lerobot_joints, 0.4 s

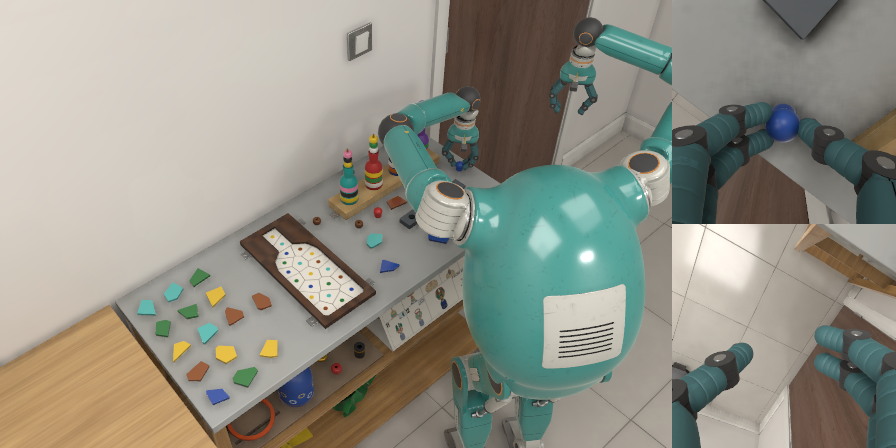R joints 110 77 -64 105 106 -101 -6, 477 -242 253, 0 0 -100, 48 88 1, 45, tips 0 -32 145, 12 30 146, -12 31 146. L joints 105 33 -82 72 -91 80 134, 562 27 30, 0 1 -100, 31 95 1, 17, tips 0 18 145, 12 -17 146, -12 -15 147. Torso joints 416. Base. Camera -985 605 1434, 69 -8 -71, -16 -99 -4
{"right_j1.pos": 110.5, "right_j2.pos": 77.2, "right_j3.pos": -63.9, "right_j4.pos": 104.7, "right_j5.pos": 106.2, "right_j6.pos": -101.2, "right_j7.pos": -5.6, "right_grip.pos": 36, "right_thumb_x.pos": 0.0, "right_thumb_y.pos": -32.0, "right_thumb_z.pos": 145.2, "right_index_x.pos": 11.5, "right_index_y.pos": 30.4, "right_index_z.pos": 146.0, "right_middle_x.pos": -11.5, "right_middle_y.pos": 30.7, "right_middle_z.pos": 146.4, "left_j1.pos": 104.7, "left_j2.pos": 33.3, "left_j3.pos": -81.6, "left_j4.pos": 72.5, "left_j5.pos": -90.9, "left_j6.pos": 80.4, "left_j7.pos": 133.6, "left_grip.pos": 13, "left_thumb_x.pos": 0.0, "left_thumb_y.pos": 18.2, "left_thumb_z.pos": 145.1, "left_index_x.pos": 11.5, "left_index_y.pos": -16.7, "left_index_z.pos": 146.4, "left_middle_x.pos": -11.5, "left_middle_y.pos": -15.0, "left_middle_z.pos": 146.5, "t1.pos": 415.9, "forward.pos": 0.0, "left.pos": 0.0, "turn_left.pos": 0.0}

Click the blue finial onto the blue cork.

{"right_j1.pos": 110.5, "right_j2.pos": 77.2, "right_j3.pos": -63.9, "right_j4.pos": 104.7, "right_j5.pos": 106.2, "right_j6.pos": -101.2, "right_j7.pos": -5.6, "right_grip.pos": 36, "right_thumb_x.pos": 0.0, "right_thumb_y.pos": -32.2, "right_thumb_z.pos": 145.2, "right_index_x.pos": 11.5, "right_index_y.pos": 30.5, "right_index_z.pos": 145.9, "right_middle_x.pos": -11.5, "right_middle_y.pos": 30.3, "right_middle_z.pos": 146.3, "left_j1.pos": 109.6, "left_j2.pos": 36.2, "left_j3.pos": -78.8, "left_j4.pos": 74.8, "left_j5.pos": -87.3, "left_j6.pos": 86.0, "left_j7.pos": 134.0, "left_grip.pos": 2, "left_thumb_x.pos": 0.0, "left_thumb_y.pos": 7.4, "left_thumb_z.pos": 141.1, "left_index_x.pos": 11.5, "left_index_y.pos": -9.6, "left_index_z.pos": 143.5, "left_middle_x.pos": -11.5, "left_middle_y.pos": -5.9, "left_middle_z.pos": 143.4, "t1.pos": 416.0, "forward.pos": -0.1, "left.pos": 0.0, "turn_left.pos": 0.0}
